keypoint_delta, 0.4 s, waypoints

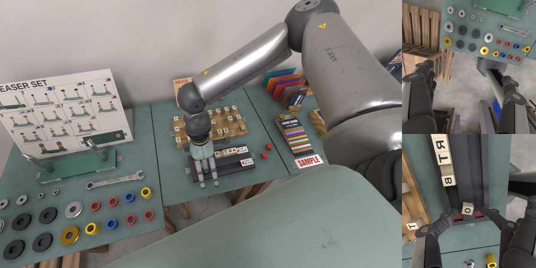R 12 631 300, 10 99 -5, 19 -7 -98, 41, tips 0 -30 145, 23 102 129, 0 29 146, -23 98 133. L -523 331 25, 0 100 0, 92 0 39, 126, tips 0 76 145, 23 -74 147, 0 -74 147, -23 -74 147. Base. Head -23 56. Camera 1508, 0 83 56, 100 0 0

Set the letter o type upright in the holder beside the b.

R511500503495501500461499490t500501500i500500500m500499500r500504496 L500500500500501500500501500 B500500500 E501500
